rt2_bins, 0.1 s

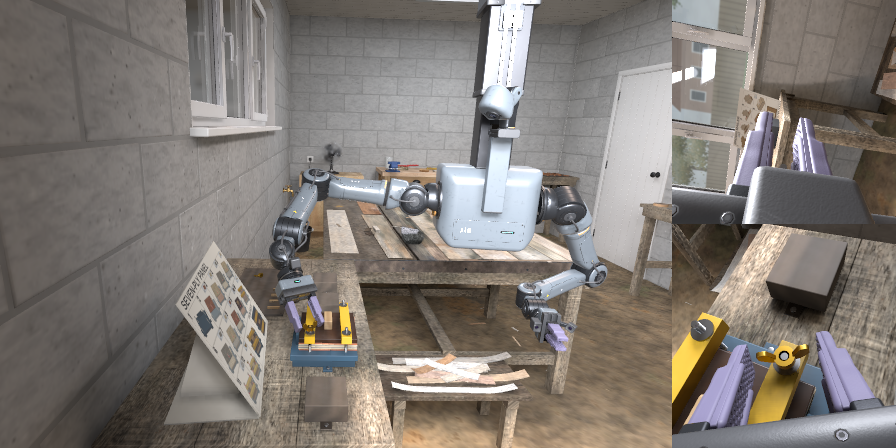R 515 -515 112, 59 48 -65, 63 -78 0, 52. L 327 171 19, 100 0 -1, -1 -1 -100, 20. Base. Camera 1419 -340 597, -96 -12 -24, -13 99 3

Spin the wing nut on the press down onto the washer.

0 128 128 129 118 140 128 114 128 128 128 128 128 128 201 128 128 128
